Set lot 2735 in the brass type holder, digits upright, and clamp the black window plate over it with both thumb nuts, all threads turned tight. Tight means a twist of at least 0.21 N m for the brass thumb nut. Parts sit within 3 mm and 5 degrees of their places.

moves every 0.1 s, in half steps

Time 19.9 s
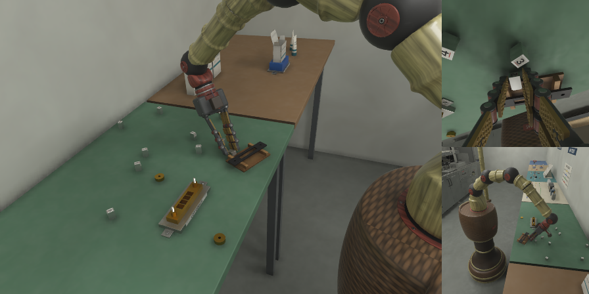C534 R499646464532587464582493556020e534522426

R502496499500500500500
hold
hold
R504496499500500500494
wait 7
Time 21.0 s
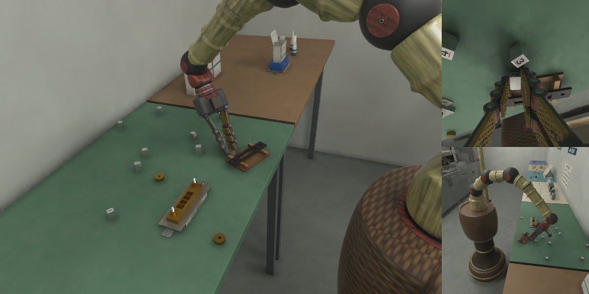C534 R499646464533587464582493557017e534522426

R502478499502502499500
R499458496507504496500
R489438491519510486500
R479436481530518476500
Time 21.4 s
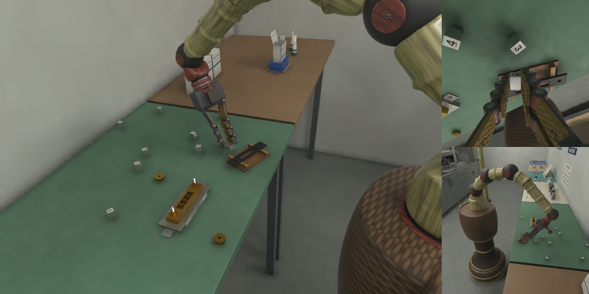C534 R497638464536588470584483551017e534517423

R467452475547528469500
R459476471562536464500
R454492468571538465500
R454498468576538470500
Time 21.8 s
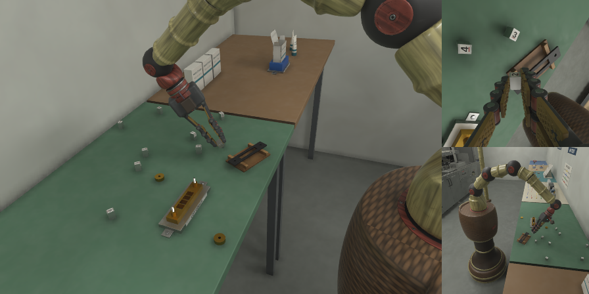C534 R488633458553585497584448515017e525514410

R456498468581538477500
R457498469583536484500
R457496469586534492500
R457496469587532498500
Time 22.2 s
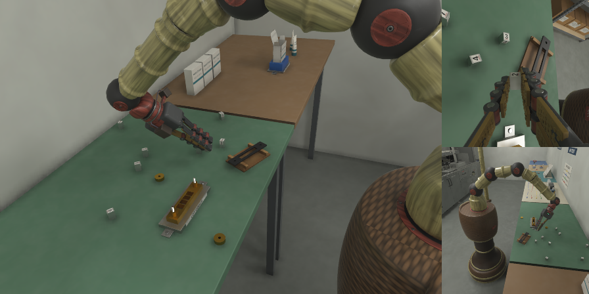C534 R479633452564571530576448462017e513520396

R457498469589528502500
R457504469586522507500
R463526474574516510500
R473546479560512511500
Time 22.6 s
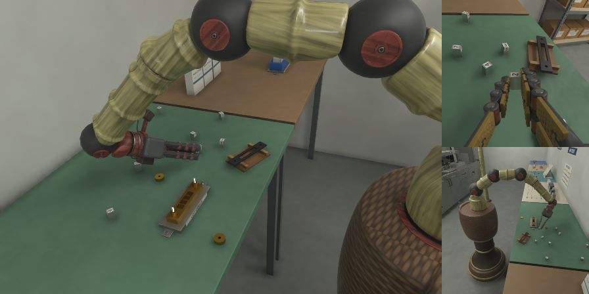C534 R469636446567551555570483431017e503532384

R486554490538508507500
R494546495518502505500
R502528499508500504500
R504512499
